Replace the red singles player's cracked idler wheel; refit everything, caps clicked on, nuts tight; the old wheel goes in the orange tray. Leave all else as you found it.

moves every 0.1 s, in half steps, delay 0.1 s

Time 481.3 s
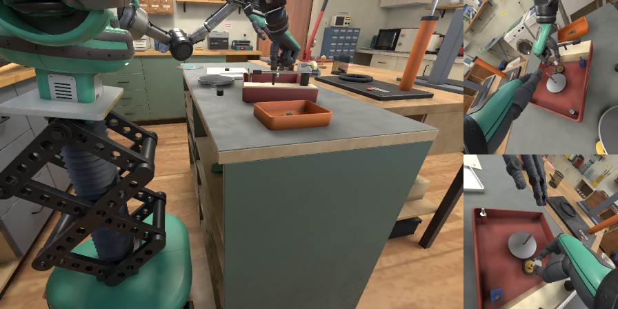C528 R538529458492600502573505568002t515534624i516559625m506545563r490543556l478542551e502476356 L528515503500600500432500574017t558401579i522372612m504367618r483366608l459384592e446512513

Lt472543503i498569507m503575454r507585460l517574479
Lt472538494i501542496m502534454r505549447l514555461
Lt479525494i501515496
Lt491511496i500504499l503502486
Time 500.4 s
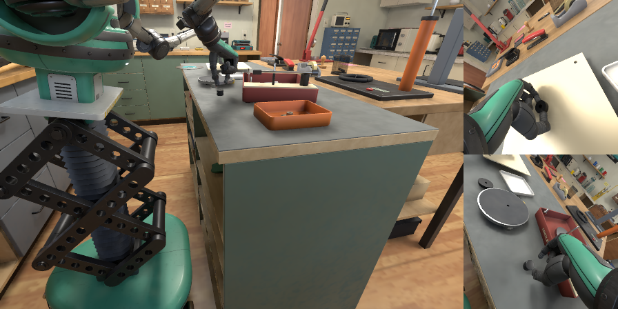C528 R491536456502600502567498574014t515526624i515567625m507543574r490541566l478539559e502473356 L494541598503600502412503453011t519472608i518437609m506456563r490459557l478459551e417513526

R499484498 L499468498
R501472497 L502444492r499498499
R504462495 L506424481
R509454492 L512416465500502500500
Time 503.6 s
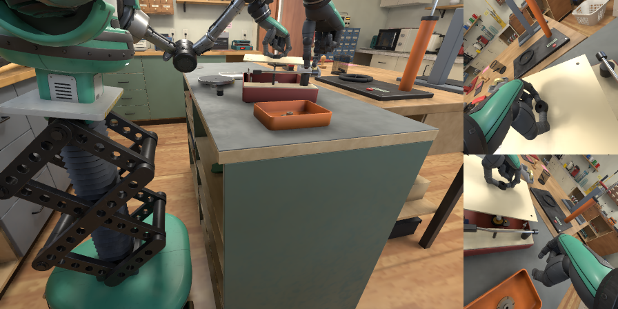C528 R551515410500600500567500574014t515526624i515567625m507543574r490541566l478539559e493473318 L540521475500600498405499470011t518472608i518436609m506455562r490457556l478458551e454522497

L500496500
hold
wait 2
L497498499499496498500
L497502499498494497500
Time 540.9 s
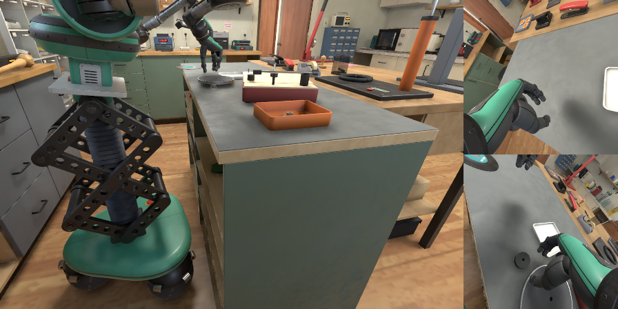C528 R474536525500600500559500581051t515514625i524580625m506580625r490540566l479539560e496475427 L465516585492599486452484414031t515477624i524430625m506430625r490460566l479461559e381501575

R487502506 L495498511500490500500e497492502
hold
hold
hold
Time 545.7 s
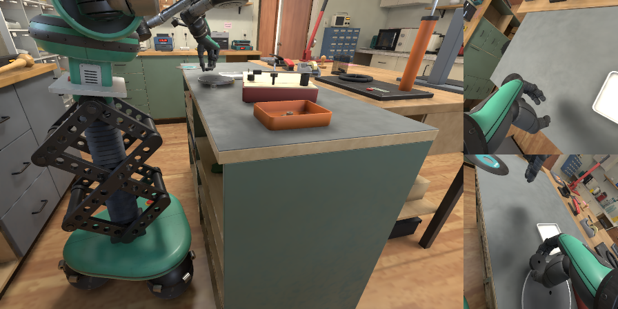C528 R473534518500600500550500587032t515524624i524571625m506570625r490542556l478541551e498474419 L466519574494596471479471407032t515477624i524430625m506430625r490460566l479461560e386498576

R527502390500468500500 L509510428482474502500e520482501
R528502392498466501500 L508512429481474501500e519490499
R528502392498466501500 L509512431483474500500e517490500
R529502390499466503500 L510514430483472500500e517488500
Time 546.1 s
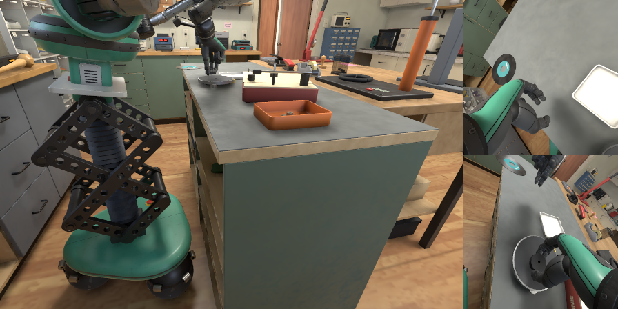C528 R480534493501600500525500597032t515524624i524571625m506570625r490542556l478541551e497475383 L468521557500591458499458409032t515477624i524430625m506430625r490460566l479461560e391494576

R529502390501468502500 L510512430482472498500e514486500
R530502392500468500500 L509512431482474498500e510484500
R529502390498466501500 L508512429483474497500e510488500
R529504393498466501500 L508512429482474495500e513500498
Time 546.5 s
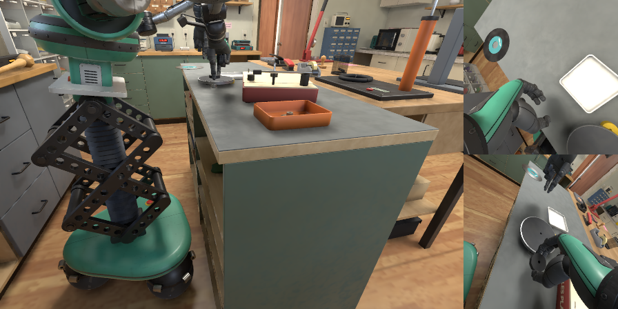C528 R485535473501600501505499600032t515524624i524571625m506570625r490542556l478541551e488477364 L471524543509585449514448416032t515477624i524430625m506430625r490460566l479461560e394492576

R526522410500472500500 L507512432482474495500e514510495
R520540433498480501500 L508512437485476496500
R511544463498490501500 L507510447488480496500
R504540488498496501500 L505510458489484495500
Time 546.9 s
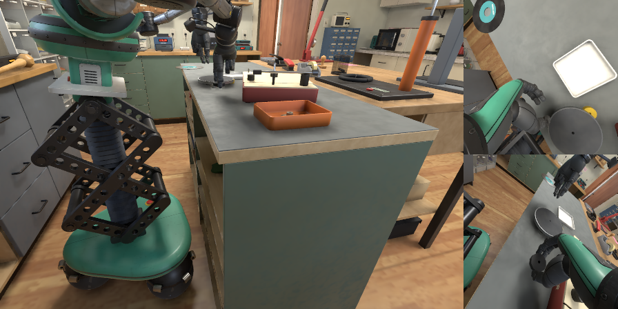C528 R490539454501600501485499599032t515524624i524571625m506570625r490542556l478541551e476481349 L473526529522578442527438426032t515477624i524430625m506430625r490460566l479461560e397493576

R502528499 L504506473492488496500
R500516500t503523493m499488495r500501500l500501500 L501502484
R499508498 L500500493497498499500
hold
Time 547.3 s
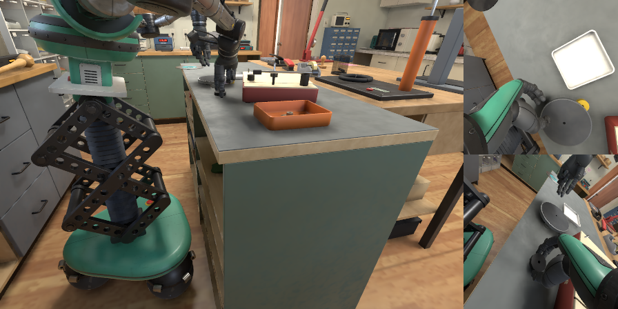C528 R491545452500600500483500599032t515524624i524571625m506570625r490542556l478541551e475482349 L474527522529574440532433433032t515477624i524430625m506430625r490460566l479461560e398495575

hold
hold
hold
R500500500t501512498i499493499m500494499
R500498500t500501500i500499500m500499500
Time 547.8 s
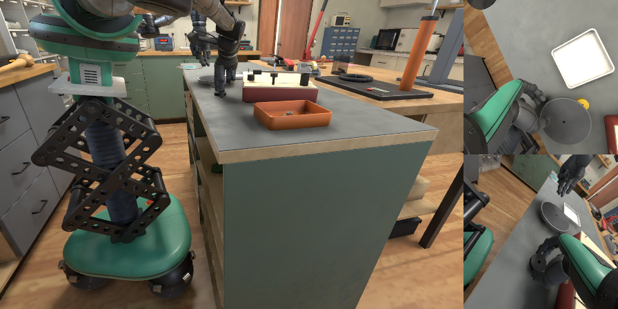C528 R491545452500600500483500599032t515524624i524571625m506570625r490543556l478542551e475482349 L474527522529574439532433433032t515477624i524430625m506430625r490460566l479461560e398495575

Rt500499500i500501500m500501500
Rt500499500i500502500m500502500
Rt500499500i500502500
Rt500498500i500503500m500502500
R500494500t500492500i500507500m500507500r500499502l501498502
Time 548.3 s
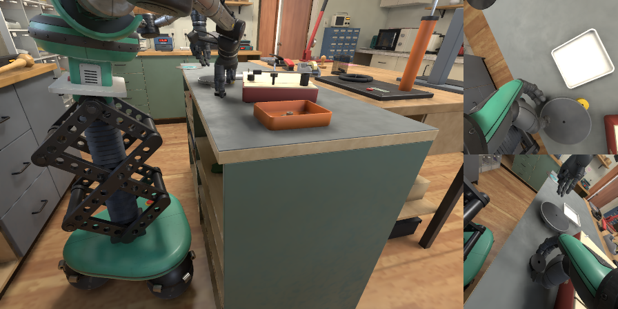C528 R491545452500600500483500599037t515521625i524574626m506573625r490543556l478542551e475482349 L474527522529574439532433433032t515477624i524430625m506430625r490460566l479461560e398495575

R500490500t500493500i500505500r500498506l501498503
R500482500m501505500r500500505l501498505
R498476501r500499503l500499504
R498468501500502500500r500500502
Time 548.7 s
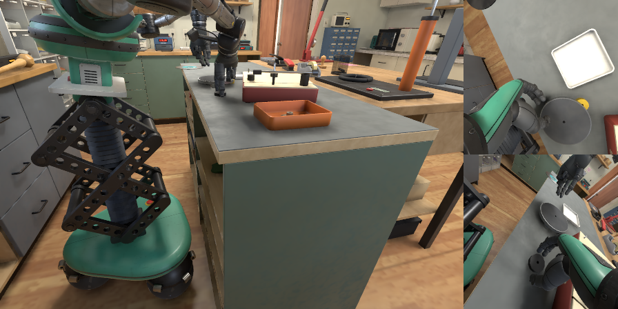C528 R491543452500600500483500599050t515514625i524579626m506579625r490541561l479539554e475482349 L474527522529574439532433433032t515477624i524430625m506430625r490460566l479461560e398495575

R499462503498508501500r500500502l500500502
R501464512493526500500r500500502
R501472519487544499500r500500502l501500502
R501482526484558501500r500500502
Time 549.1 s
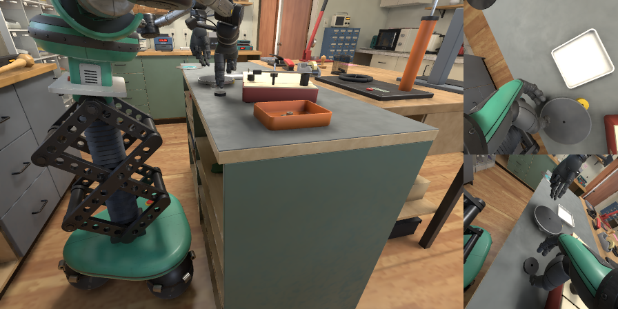C528 R491536453500600498492502600051t515514624i524579626m507580625r490541563l478539558e475481349 L474527522529574439532433433032t515477624i524430625m506430625r490460566l479461560e398495575

R502490528482564502500r500500502
R504494527482566505500r500499501l500500501e544474550
R504494527483568507500r500499501
R504492527484568508500
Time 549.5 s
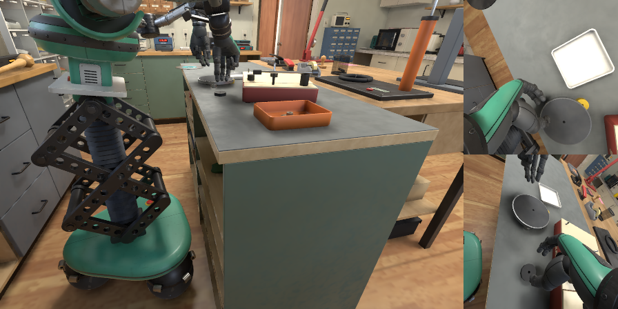C528 R491534458495599487534514593051t515514624i524579626m507580625r490541566l479539559e482477356 L474527522529574439532433433032t515477624i524430625m506430625r490460566l479461560e398495575

R504494527487568509500
R505494525488568511500
R504494524487568513500e531478563
R504494524489568515500e526476562
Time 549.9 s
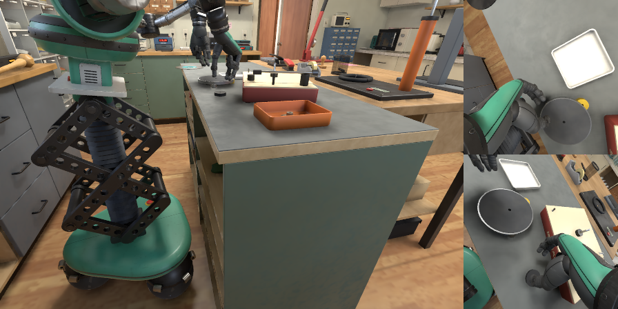C528 R492532463481597483573525564051t515514624i524579626m507580625r490540566l478539560e491473369 L474527522529574439532433433032t515477624i524430625m506430625r490460566l479461560e398495575

R506494523491566516500
R506492523494566516500
R502494521496568515500
R504494519499568516500
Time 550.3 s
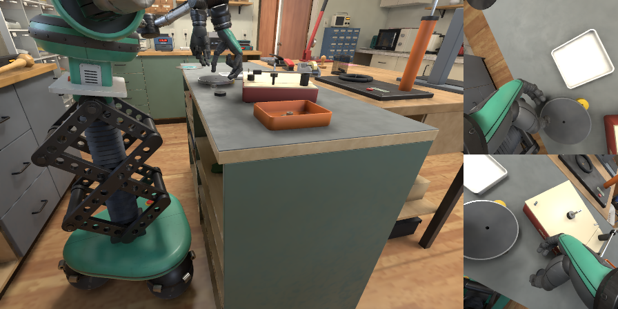C528 R492531469461592493591539516051t515514624i524579626m507580625r490540566l478539560e496469383 L474527522529574439532433433032t515477624i524430625m506430625r490460566l479461560e398495575

R505494521500566517500e507496524
R504494519502566518500e505498521
R502494518504568517500e503500515
R501494519506568515500e503506508
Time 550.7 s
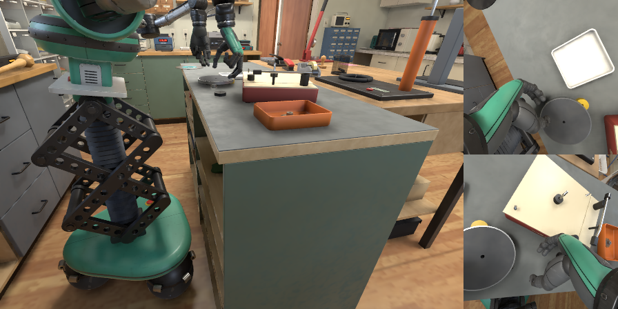C528 R492530474453587512585549478051t515514624i524579626m507580625r490540566l478539560e497469387 L474527522529574439532433433032t515477624i524430625m506430625r490460566l479461560e398495575

R501494519507566514500e502504506
R498496518509566513500e501504497
R500496517511564512500e499504496
R499496516511558509500e499504491
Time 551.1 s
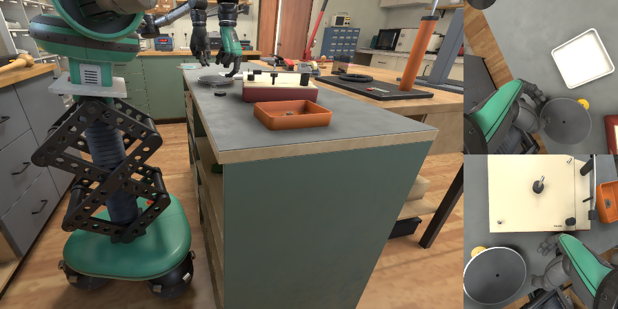C528 R492528479456581539560559446051t515514624i524579626m507580625r490540566l478539560e497470388 L474527522529574439532433433032t515477624i524430625m506430625r490460566l479461560e398495575

R499496513510548508500
R498496508508534504500
R498498504504520502500
R498498504503508501500
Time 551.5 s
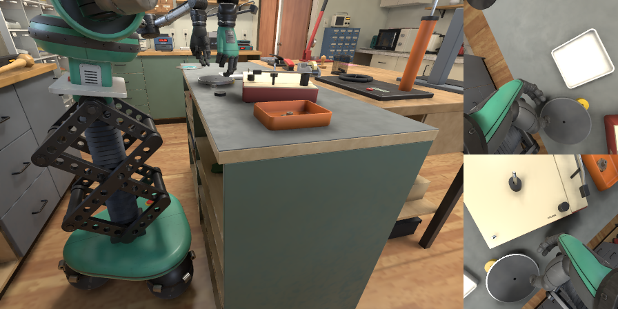C528 R493527482469575558535566433051t515514624i524579626m507580625r490540566l478539560e497471386 L474527522529574439532433433032t515477624i524430625m506430625r490460566l479461560e398495575

hold
R500500500500500500500
hold
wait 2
R498514504t500505500i500495500m500495500 L502516496
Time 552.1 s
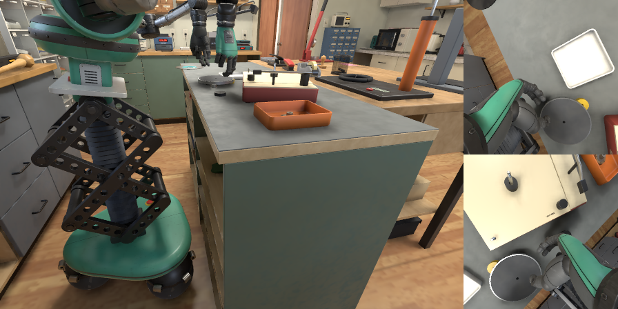C528 R493527483471574560532567433051t515514624i524579626m507580625r490540566l478539560e497471386 L474527522529574439532433433032t515477624i524430625m506430625r490460566l479461560e398495575

R494532509 L504532492
R491542511t500505500i500494500m500495500 L508544490
R492544513t500504500i500495500m500495500 L506544491
R494540509t500504500m500496500 L506540491
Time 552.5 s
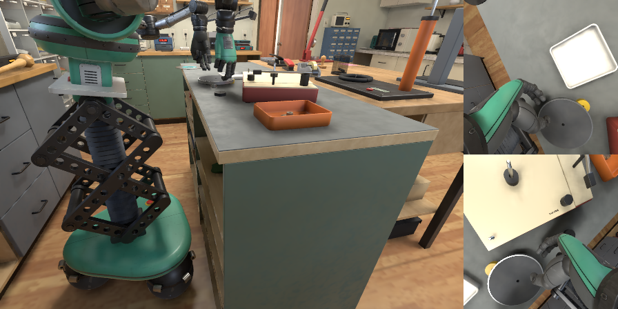C528 R491533484471574560532567433041t515518625i524574626m506575625r490540566l478539560e498473388 L475533520529574439532433433032t515477624i524430625m506430625r490460566l479461560e398498574

R495534506t500500499m500499500 L503534493
R498524504t501512497i499493498m500494498r500500499l500500499 L501526494
R498518504t500502500i500499500m500499500r500501500l501500500 L501518497
R498510501t500508499i500496499m500496499r500500499l501500499e500496507 L502510499
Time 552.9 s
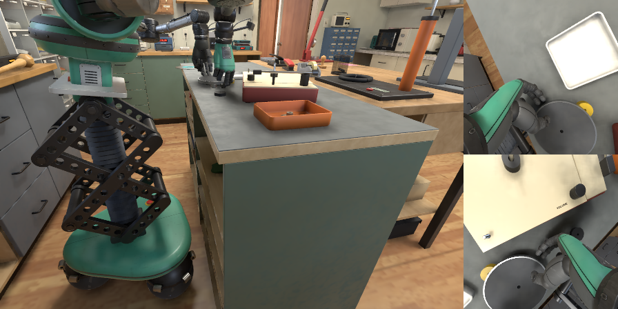C528 R491540486471574560532567433027t516526623i523567625m506569624r490540566l478539559e499477390 L476541519529574439532433433032t515477624i524430625m506430625r490460566l479461560e398501574

Rt499496501i500503500m500502501r500500501l500500501
Ri500502500
hold
hold
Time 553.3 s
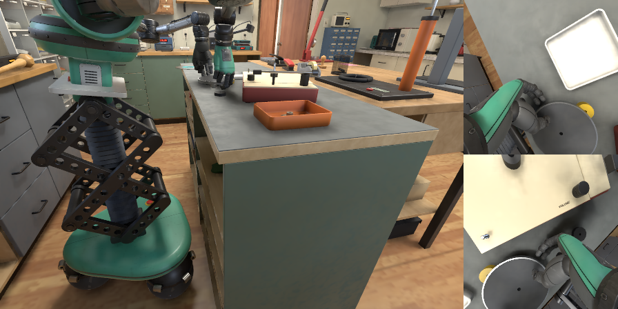C528 R490541486471574560532567433031t515524624i524570625m506569625r490540566l478539560e499476391 L476542519529574439532433433032t515477624i524430625m506430625r490460566l479461560e399501573

R499500503 L499500498
R498502504 L499504496
R497504507m500502500 L500506493
R497504507 L501506494
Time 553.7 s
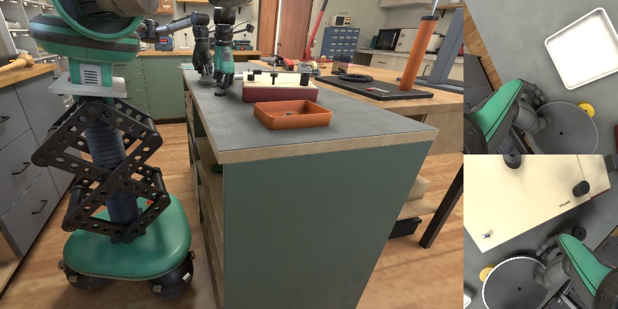C528 R490541487471574560532567433031t515523624i524570625m506569625r490540567l478539560e499476391 L476542518529574439532433433032t515477624i524430625m506431625r490460566l479461560e399501573

Rm500503501
R499504503 L501504497m501498501
R499504503 L501504497500500500500m501497501
hold
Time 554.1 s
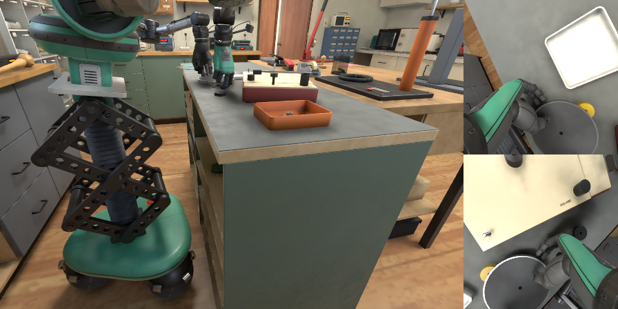C528 R490541487471575560532566433031t515523624i524570625m506569625r490540567l478539560e499476392 L476542518529574440532433433031t515477624i524430625m506432625r490460566l479461560e399501573

Lm500496501
Rm500504501
Lm500495501
Rm500504502
hold
R498504504497500499500 L502504496501500502500m500494501
R497504507493500497500 L504502495505500504500
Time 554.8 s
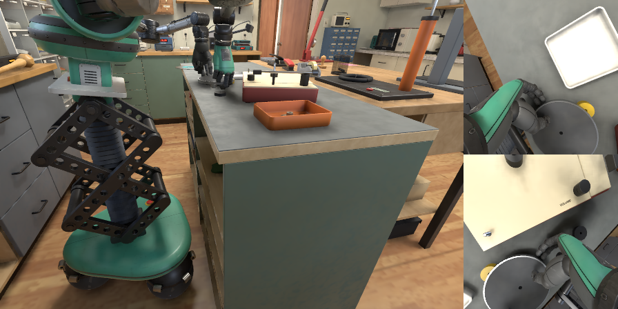C528 R490541487472575559533566432032t515523624i524570625m506570626r490540567l478539560e499476393 L476542518529575441532434432032t515477624i524430625m506431625r490460566l479461560e400501573

R496504508492500496500 L504504492508500504500
R496502508493500497500 L503504493508500504500
R496502508 L503504493m501496501e512494497
R496502508 L503504493
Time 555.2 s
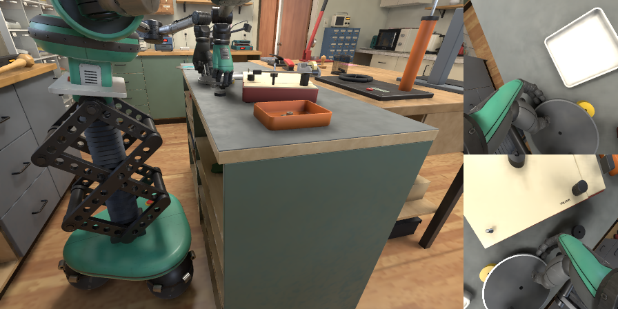C528 R489542488473579555534561429033t515523624i524570625m506572626r490540567l478539560e499475396 L476542517526579445534439429033t515477624i524430625m506428625r490460566l479461560e403502572

R497502507 L503504493m501498501
Rm499501499 L503504493m500499501
R498502504m499500499 L504504495
Lm500499501
